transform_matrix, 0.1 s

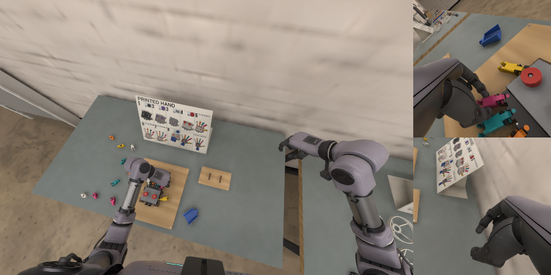R 420 -302 299, 0 0 -100, 71 70 0, 13, tips 15 27 124, 22 66 125, 5 44 74, -11 40 66, -27 38 59. L 261 245 28, -3 -1 -100, 28 96 -1, 7, tips 15 -31 124, 22 -61 126, 5 -45 63, -12 -43 56, -28 -40 51. Base. Camera 218 6 843, 39 4 -92, 11 -99 0
right matrix: -0.704 0.710 -0.002 0.420 0.710 0.704 -0.003 -0.302 -0.001 -0.004 -1.000 0.299; gripper: 0.013; thumb: 0.015 0.027 0.124; index: 0.022 0.066 0.125; middle: 0.005 0.044 0.074; ring: -0.011 0.040 0.066; little: -0.027 0.038 0.059
left matrix: -0.959 0.283 -0.026 0.261 0.283 0.959 -0.005 0.245 0.023 -0.012 -1.000 0.028; gripper: 0.007; thumb: 0.015 -0.031 0.124; index: 0.022 -0.061 0.126; middle: 0.005 -0.045 0.063; ring: -0.012 -0.043 0.056; little: -0.028 -0.040 0.051
base: 0.000 0.000 0.000

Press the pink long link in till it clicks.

right gripper: 0.014; little: -0.027 0.037 0.059
left matrix: -0.959 0.283 -0.025 0.261 0.283 0.959 -0.005 0.245 0.023 -0.012 -1.000 0.027; gripper: 0.008; thumb: 0.015 -0.030 0.124; index: 0.022 -0.062 0.126; little: -0.027 -0.039 0.052
